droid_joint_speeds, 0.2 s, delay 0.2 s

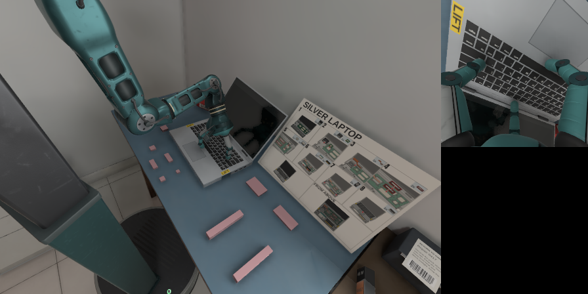R joints 15 5 91 -41 -100 -82, 369 -156 837, 4 -4 -100, 47 88 -1, 115, tips 0 -65 153, 58 33 150, -56 33 152. Torso joints 777. Base. Camera -140 -401 1419, 63 29 -72, 49 -87 8

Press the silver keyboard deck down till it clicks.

[0.00, -0.01, 0.11, -0.01, -0.07, -0.06, 0.21, 0.000, -0.012, 0.000, 0.009, 0.006, 0.006, -0.009, 0.006, 0.006, 0.000, 0.000, 0.000, 0.00]
